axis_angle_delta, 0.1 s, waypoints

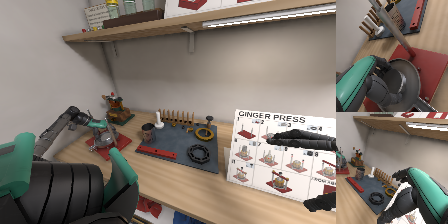R 375 1 272, -4 64 -77, 49 68 54, 96, tips 15 -12 123, 21 106 124, 4 106 125, -13 107 122, -28 104 102. L 178 726 51, 1 0 -100, -94 33 0, 59, tips 15 -11 124, 21 -85 125, 4 -86 126, -12 -79 122, -28 -80 109. Base. Head 46 26. Camera 107 67 503, 58 64 -49, 71 -70 -7

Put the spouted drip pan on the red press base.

right position: -0.1 -0.1 0.0; rotation: -0.11 0.15 -0.98 0.4
left position: 0.0 0.0 -0.4; rotation: -0.22 0.50 0.84 0.1; gripper: 4.5; thumb: 0.1 -2.5 -0.4; index: -0.1 1.6 -0.1; middle: 0.1 1.0 -0.2; ring: 0.0 0.1 0.0; little: 0.0 0.0 0.0
base: 0.0 0.0 -0.1
head: -1.1 -0.5
